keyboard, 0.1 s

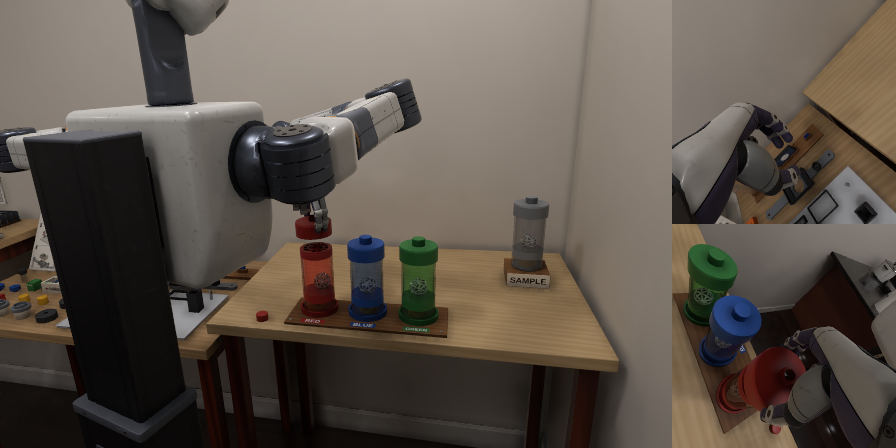R -71 330 1078, 1 100 1, 39 1 -92, 80, tips 15 2 124, 24 96 125, 6 97 125, -10 42 56, -22 42 51. L -406 298 1325, 1 100 1, -49 1 -87, 32, tips 15 -24 124, 24 -70 125, 6 -70 125, -10 -40 66, -22 -39 60. Base. Camera 1391, -1 30 95, 100 5 0

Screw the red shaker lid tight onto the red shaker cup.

R> d1 f5 s1 q1 x15 L> x1
